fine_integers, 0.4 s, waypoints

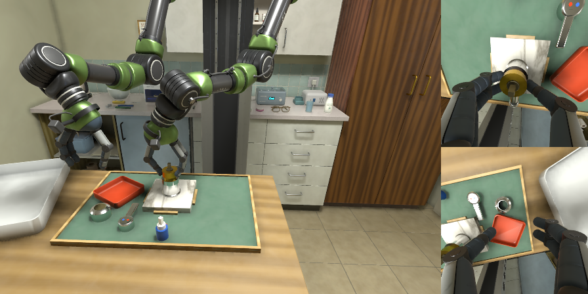R 578 -345 1040, 4 -7 -100, -11 -99 6, 62, tips 0 -40 145, 12 39 146, -12 39 146. L 517 -156 983, 0 12 -99, -3 -99 -11, 33, tips 0 25 144, 12 -25 146, -12 -25 146. Base. Camera 1117 4 1343, -90 -2 -43, -3 100 2
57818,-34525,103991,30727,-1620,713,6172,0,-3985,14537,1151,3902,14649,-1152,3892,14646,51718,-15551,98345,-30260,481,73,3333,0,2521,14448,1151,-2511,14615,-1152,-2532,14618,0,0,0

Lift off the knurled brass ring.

57825,-34478,104008,30722,-1620,719,6230,0,-4014,14539,1151,3993,14653,-1151,3938,14646,51912,-15345,98745,-28631,-10241,474,1846,0,-646,12945,1151,32,13722,-1152,32,13601,-19,100,4
